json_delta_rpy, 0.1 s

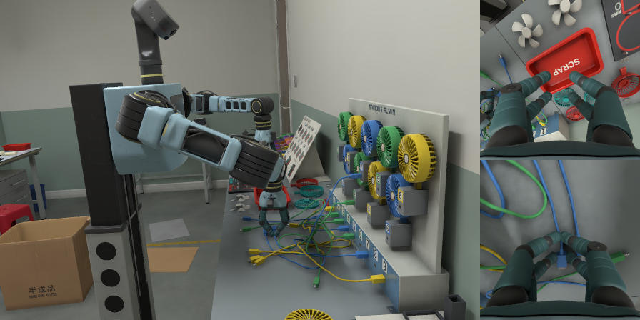R 378 22 815, 0 -1 -100, -99 17 0, 0, tips 19 -5 130, 19 6 131, -19 16 131, -19 -10 131. L 377 320 964, 0 0 -100, 48 88 0, 26, tips 18 21 131, 19 -21 131, -19 -21 131, -19 21 131. Base. Camera 304 -1063 1288, -2 98 -22, 100 0 -7

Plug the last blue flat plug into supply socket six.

{"right": {"position": {"x": 4.0, "y": 0.0, "z": 0.0}, "rotation": {"roll": 0.0, "pitch": 0.0, "yaw": 1.5}}}
